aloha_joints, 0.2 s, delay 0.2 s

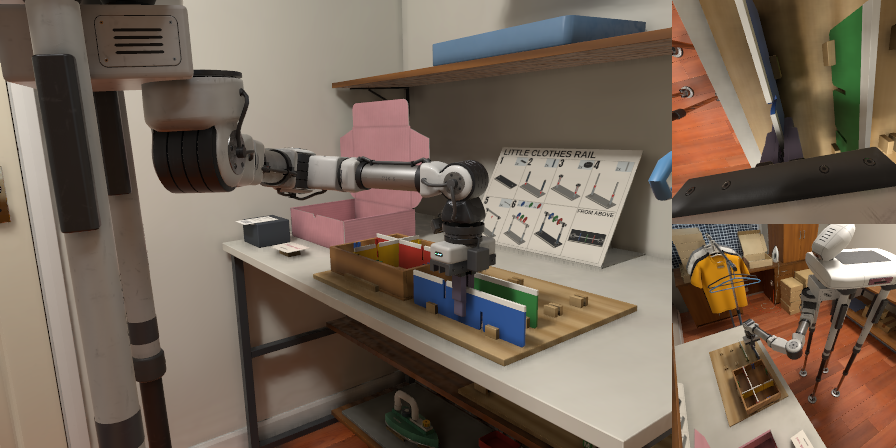R joints -64 81 96 119 -79 -89 18, 659 25 40, -1 0 -100, 96 28 -1, 3. Torso joints 637. Base. Camera 227 -753 374, 25 95 -20, 96 -27 -5
[-1.113, 1.408, 1.677, 2.072, -1.385, -1.561, 0.319, 0.03, 0.637, 0.000, 0.000, 0.000]

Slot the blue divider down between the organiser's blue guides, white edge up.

[-1.111, 1.445, 1.601, 2.088, -1.454, -1.611, 0.310, 0.00, 0.637, 0.000, 0.000, 0.000]
